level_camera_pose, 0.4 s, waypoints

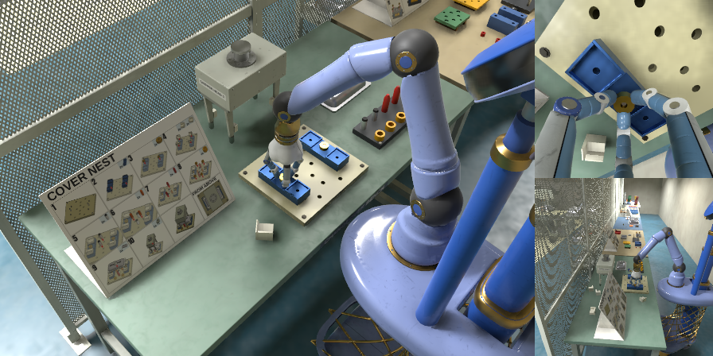R 49 1086 927, -1 100 0, 90 1 -43, 20, tips 0 -19 146, 16 9 147, -15 8 146. Base. Camera 1146, 0 76 65, 100 0 0
R512772482499600500590501457020t500500500i500500500m500500500 B500500500

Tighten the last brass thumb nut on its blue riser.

R512772482498600500556501417005t500515492i480489488m518490489
